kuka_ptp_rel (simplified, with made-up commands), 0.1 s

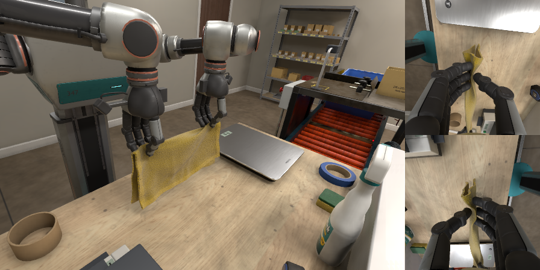R joints 111 24 -107 85 -71 83 56, 557 -88 187, 2 0 -100, -100 -2 -2, 4, tips 0 -11 145, 23 8 147, 0 11 147, -23 7 146. L joints 101 33 -92 89 -81 94 57, 553 144 187, 1 0 -100, 100 2 1, 4, tips 0 11 145, 23 -9 146, 0 -11 147, -23 -9 146. Torso joints 711. Camera 912 -320 445, -56 68 -46, 74 67 8

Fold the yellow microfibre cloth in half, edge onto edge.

R: PTP_REL {A1 0.50, A2 0.82, A3 0.18, A4 3.59, A5 0.06, A6 -0.40, A7 2.89}
R: GRIP(0.0)
L: PTP_REL {A1 0.19, A2 1.08, A3 0.23, A4 3.74, A5 0.07, A6 -0.11, A7 2.47}
L: GRIP(1.7)
